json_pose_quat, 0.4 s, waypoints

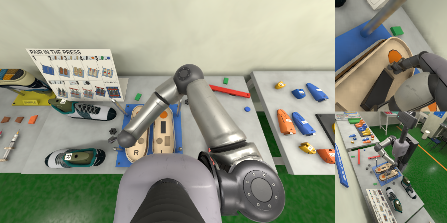R 284 161 852, -1 0 -100, 100 0 -1, 76, tips 13 -6 105, 20 81 107, 6 85 106, -8 34 55. Base. Head 0 66. Camera 110 0 1443, 41 0 -91, 0 -100 0
{"arm": {"position": [0.284, 0.161, 0.852], "rotation": [0.004, -0.706, -0.708, 0.001], "gripper": 0.076, "thumb": [0.013, -0.006, 0.105], "index": [0.020, 0.081, 0.107], "middle": [0.006, 0.085, 0.106], "ring": [-0.008, 0.034, 0.055]}, "base": [0.000, 0.000, 0.000], "head": [0.000, 1.151]}

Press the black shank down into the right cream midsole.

{"arm": {"position": [0.289, 0.160, 0.852], "gripper": 0.077, "thumb": [0.013, -0.005, 0.105], "index": [0.020, 0.085, 0.105], "ring": [-0.008, 0.034, 0.056]}, "head": [0.002, 1.150]}
